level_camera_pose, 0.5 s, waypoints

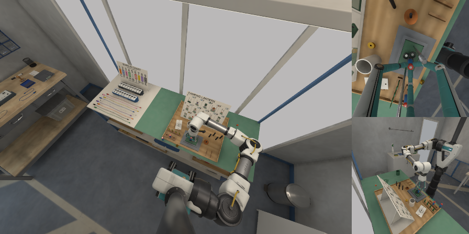R 136 1034 346, 0 100 0, -57 0 -82, 13, tips 0 -13 199, 12 7 200, -11 7 199. Base. Camera 1135, 0 88 48, 100 0 0
R534758336500600500443500418013t500500500i500500500m500500500 B500500500

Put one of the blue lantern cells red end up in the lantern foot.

R534759336500600500443500418021t500497500i504502500m497502500
